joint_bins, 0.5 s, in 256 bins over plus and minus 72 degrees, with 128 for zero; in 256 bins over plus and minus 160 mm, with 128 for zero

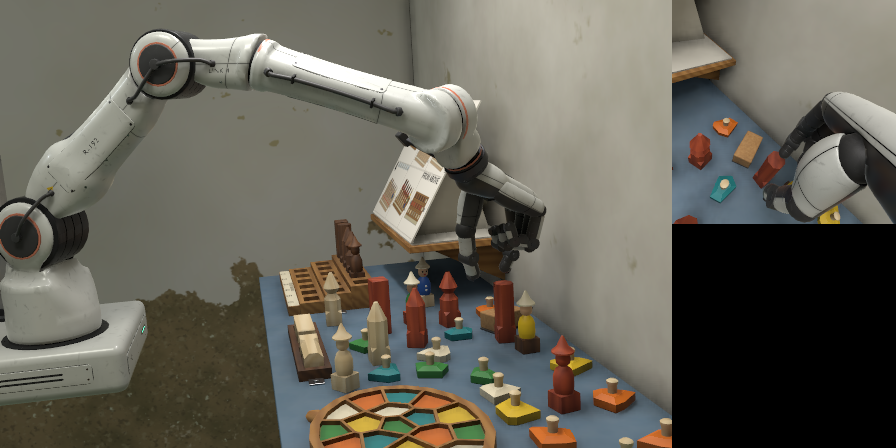R joints 20 40 70 24 62 -73, 779 -109 137, -7 19 -98, 94 34 0, 25, tips 21 34 177, 22 99 178, 9 61 105, -14 57 94, -30 56 84. Torso joints 461. Base. Camera 398 -1310 433, 11 98 -17, 99 -12 -8

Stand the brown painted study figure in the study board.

132 146 97 117 142 131 45 128 128 128 128 128 128 128 128 128 128 128 128 128 128 128 128 128 128 128
